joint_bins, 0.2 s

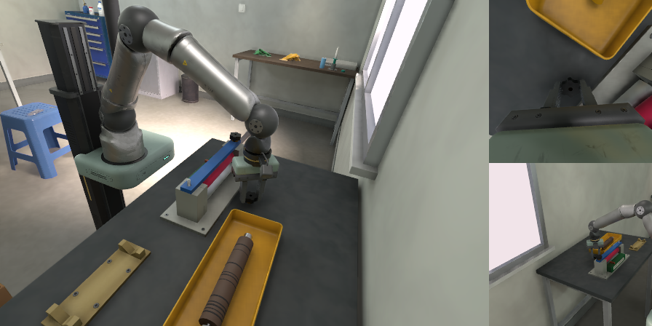R joints 24 34 19 88 -12 61 -130, 596 -106 832, 0 0 -100, -79 -62 0, 35. Torso joints 353. Camera 738 -616 1270, -27 80 -53, 92 37 10

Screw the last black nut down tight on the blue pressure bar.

129 121 130 119 131 144 126 1 128
